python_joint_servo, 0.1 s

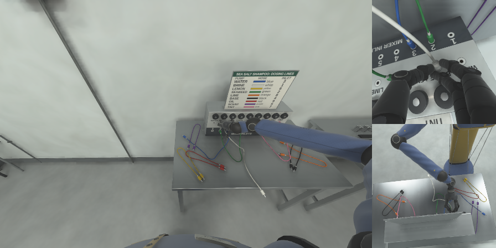R joints 61 59 -84 109 -24 -50 35, 878 -335 1040, 77 -2 -64, 23 94 25, 0, tips 0 -10 176, 15 20 179, -15 1 175. Torso joints 927. Base. Camera 140 -10 1748, 73 -1 -68, -1 -100 0
arm.servo_j([1.062, 1.023, -1.474, 1.904, -0.413, -0.875, 0.612])
arm.gripper.move(0.000)
arm.move_thumb(0.000, -0.010, 0.176)
arm.move_index(0.015, 0.020, 0.179)
arm.move_middle(-0.015, 0.001, 0.175)
torso.move(0.927)
base.move(0.000, 0.000, 0.000)

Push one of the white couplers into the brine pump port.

arm.servo_j([1.063, 1.018, -1.471, 1.895, -0.418, -0.872, 0.613])
arm.move_thumb(0.000, -0.002, 0.172)
arm.move_index(0.015, 0.008, 0.175)
arm.move_middle(-0.015, -0.001, 0.175)
